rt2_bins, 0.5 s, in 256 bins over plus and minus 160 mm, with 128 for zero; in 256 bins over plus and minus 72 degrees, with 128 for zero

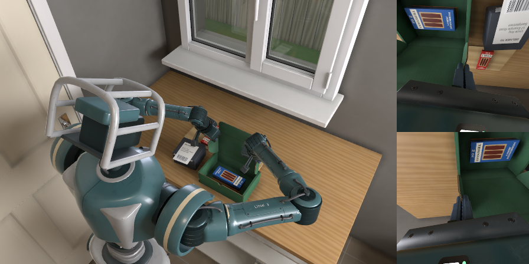R 533 -180 971, 40 9 -91, -21 98 0, 2. L 532 35 969, 39 -6 -92, 18 98 1, 2. Base. Camera -254 -514 2021, 54 43 -72, 59 -81 -5

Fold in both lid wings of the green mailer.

0 108 133 119 134 107 102 254 109 121 120 122 106 153 254 128 128 128
